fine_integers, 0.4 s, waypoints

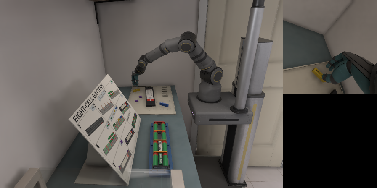R 540 -157 919, 0 0 -100, 59 -81 0, 20, tips 12 23 104, 18 56 105, 4 56 105. Base. Camera 373 1068 1389, 10 -91 -41, -100 -8 -6
54018,-15675,91929,-29830,-9736,2,2016,1231,2304,10446,1790,5577,10532,384,5582,10528,0,0,0

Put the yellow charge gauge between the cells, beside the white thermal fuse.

54043,-15529,88567,-29836,-9731,-9,2087,1225,2359,10446,1788,5583,10530,387,5507,10530,-5,0,0
